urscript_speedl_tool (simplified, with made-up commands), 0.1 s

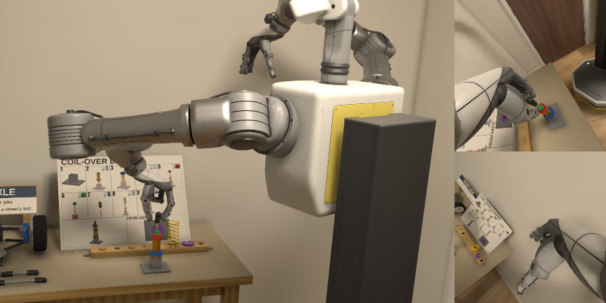R 102 150 1877, 0 100 0, -65 0 76, 104, tips 9 -10 133, 25 112 135, 7 113 135, -11 113 131. L -170 567 1683, -1 100 -1, -89 -1 -46, 24, tips 15 -31 134, 26 -71 135, 7 -71 135, -11 -44 67. Base. Camera 734, 1 21 98, 100 -6 0

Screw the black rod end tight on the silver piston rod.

right: speedl(in_tool([0.000, 0.000, 0.000, 0.00, 0.00, 0.00]), a=5)
right: rq_move(0)
right: set_thumb([0.000, 0.000, 0.000])
right: set_index([0.000, 0.000, 0.000])
right: set_middle([0.000, 0.000, 0.000])
right: set_ring([0.000, 0.000, 0.000])
left: speedl(in_tool([0.004, -0.005, -0.001, 0.01, 0.00, -1.73]), a=5)
left: rq_move(200)
left: set_thumb([0.000, 0.000, 0.000])
left: set_index([0.000, 0.000, 0.000])
left: set_middle([0.000, 0.000, 0.000])
left: set_ring([0.000, 0.000, 0.000])
set_base([0.000, 0.000, 0.00])
